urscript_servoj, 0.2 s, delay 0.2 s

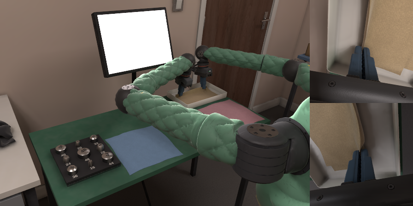R joints 87 18 -89 61 92 -99 -62, 962 -79 34, -19 -5 -98, 95 24 -19, 3. L joints 83 29 -83 85 74 -89 -21, 915 93 34, 15 4 -99, -96 -24 -16, 2. Torso joints 474. Base. Camera -360 696 727, 83 -29 -48, -31 -95 4
servoj([1.5221, 0.3203, -1.5457, 1.0581, 1.6064, -1.7212, -1.0739]) # right
rq_move(249) # right
servoj([1.4473, 0.5095, -1.4472, 1.4861, 1.2978, -1.5613, -0.3631]) # left
rq_move(250) # left
set_torso([0.474])
set_base([0.000, 0.000, 0.0000])

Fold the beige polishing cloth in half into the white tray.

servoj([1.5174, 0.3024, -1.5526, 1.0208, 1.6026, -1.7118, -1.0936]) # right
rq_move(255) # right
servoj([1.4435, 0.5098, -1.4602, 1.4874, 1.2497, -1.5351, -0.3581]) # left
rq_move(254) # left
set_torso([0.475])
set_base([0.000, 0.000, 0.0005])
